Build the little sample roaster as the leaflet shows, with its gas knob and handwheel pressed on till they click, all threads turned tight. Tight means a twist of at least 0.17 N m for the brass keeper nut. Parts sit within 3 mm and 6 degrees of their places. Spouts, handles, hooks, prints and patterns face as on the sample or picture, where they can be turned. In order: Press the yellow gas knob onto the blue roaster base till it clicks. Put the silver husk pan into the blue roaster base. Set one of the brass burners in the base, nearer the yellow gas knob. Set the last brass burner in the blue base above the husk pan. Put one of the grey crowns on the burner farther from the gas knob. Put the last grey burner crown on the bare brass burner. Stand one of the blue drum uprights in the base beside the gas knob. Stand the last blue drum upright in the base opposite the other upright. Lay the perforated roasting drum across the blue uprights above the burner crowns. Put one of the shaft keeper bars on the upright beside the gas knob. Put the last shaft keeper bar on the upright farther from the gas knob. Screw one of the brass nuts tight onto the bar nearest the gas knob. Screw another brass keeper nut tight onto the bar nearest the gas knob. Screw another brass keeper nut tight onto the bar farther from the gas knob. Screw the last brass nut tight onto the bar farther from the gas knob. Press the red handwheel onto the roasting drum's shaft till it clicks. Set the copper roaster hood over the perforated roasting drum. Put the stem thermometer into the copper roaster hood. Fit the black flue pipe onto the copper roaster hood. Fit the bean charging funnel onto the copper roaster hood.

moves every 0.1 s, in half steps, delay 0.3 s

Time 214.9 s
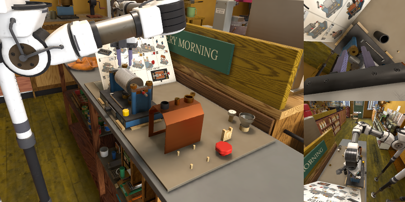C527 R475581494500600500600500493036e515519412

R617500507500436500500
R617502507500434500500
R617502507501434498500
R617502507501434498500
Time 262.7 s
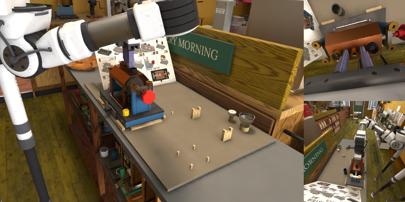C527 R481574465500600500549500413031e517514382

R610502472500534500500
R612508470500536500500
R612510470500534500500e496516460
R612510470500534500500e497516469
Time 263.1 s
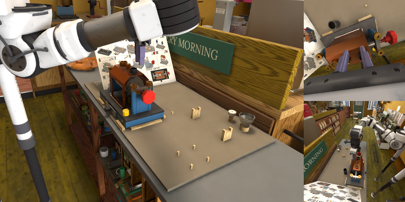C527 R495570462500600500535500406031e515512374

R614510471500536500500e499516476
R614508471499536497500
R611508472501536498500
R611510472501534498500
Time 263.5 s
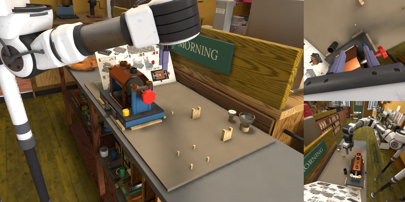C527 R518572456499600500512500401049e515515366

R613510473500534500500
R611510472498534499500
R611510472501536498500
R611510472501536498500
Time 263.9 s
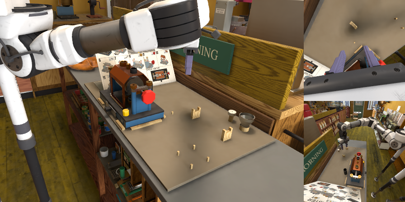C527 R538573451500600500490500401049e515517363

R611514474501534498500
R605532478499530497500
R596552484501526498500
R573580494500516500500
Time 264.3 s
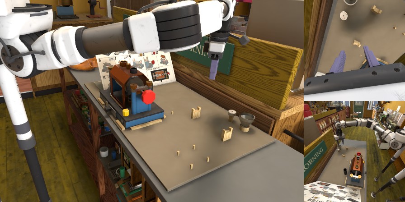C527 R563576445499600500463500407049e516519366

R550598504
R531604510
R524594509
R515572506
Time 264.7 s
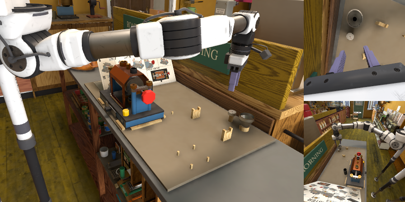C527 R580588442499600500449499414049e519526374

R507550503
R502524501
R502508501
hold
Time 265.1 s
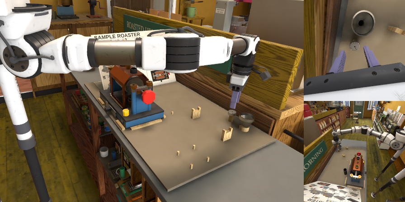C527 R585605444499600500449499414049e520536380

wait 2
R498508499
R498516499
R499524497
R499528497
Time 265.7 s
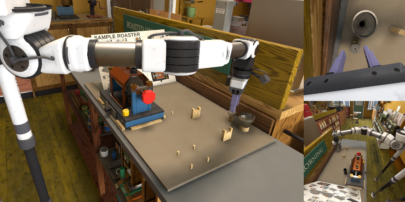C527 R585607444500600500450500414049e520537381

R499526497501500498500
R500518500
R500508500
hold
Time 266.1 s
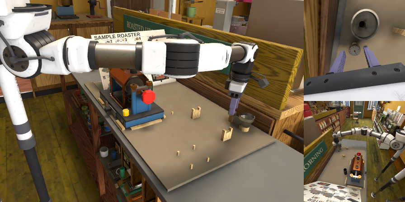C527 R585611443500600500450500414049e520540380

hold
R500500500500500500460
R500500500500500500460
R500500500500500500460
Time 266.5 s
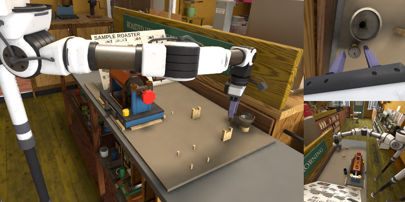C527 R584613443501600500450500414049e520541380

hold
hold
R500500500500500500462
hold
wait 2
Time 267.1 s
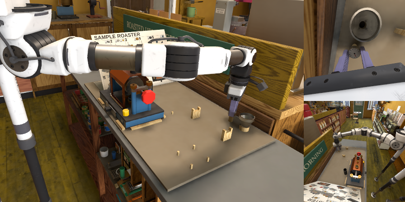C527 R584613443501600500450500414031e520541380

hold
R500484500
R498464499
R496436500
R489420502
R458420509
R427430517
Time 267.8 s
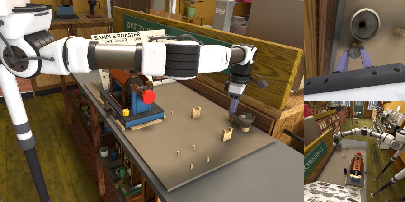C527 R584610443501600500450500414030e520539379

R406444522
R400454521
R396460524e490474466
R394460524
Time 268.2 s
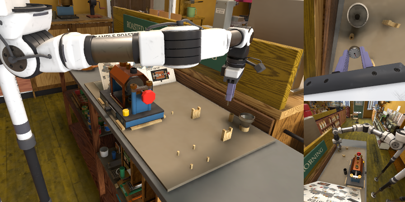C527 R577595445501600500450501414030e519530374

R394460524
R394462524
R394462524
R394462524
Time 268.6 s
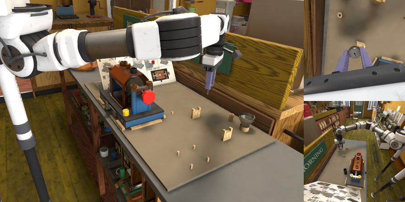C527 R557587449501600500450501414030e517524367

R396460524
R396460524
R396460524
R394462524
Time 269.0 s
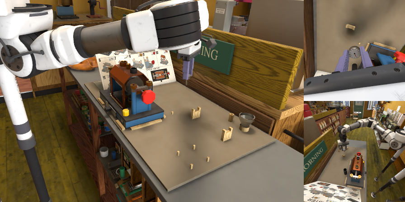C527 R538580453501600500450501414030e515517365

R394462524e499480525
R394460525e509504533
R396460524e508504540
R398462525e502488544
